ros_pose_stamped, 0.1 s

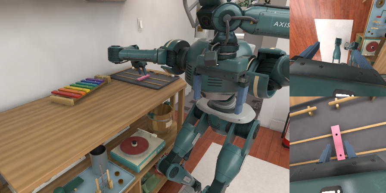R -75 -643 54, -40 -7 -91, -20 98 1, 42. L 364 202 250, 0 0 -100, 0 -100 0, 110. Base. Camera 802 433 476, -58 -71 -41, -76 65 -4
right_pose: {position: {x: -0.0752, y: -0.6429, z: 0.0541}, orientation: {x: 0.100, y: -0.973, z: 0.015, w: 0.209}}
right_gripper: {position: 0.0417}
left_pose: {position: {x: 0.3642, y: 0.2024, z: 0.2499}, orientation: {x: 1.000, y: 0.000, z: 0.000, w: 0.000}}
left_gripper: {position: 0.1100}
base: {forward: 0.0000, left: 0.0000, turn_left: 0.000}

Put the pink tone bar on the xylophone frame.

right_pose: {position: {x: -0.0754, y: -0.6431, z: 0.0518}, orientation: {x: 0.101, y: -0.972, z: 0.016, w: 0.210}}
base: {forward: 0.0001, left: 0.0000, turn_left: 0.000}
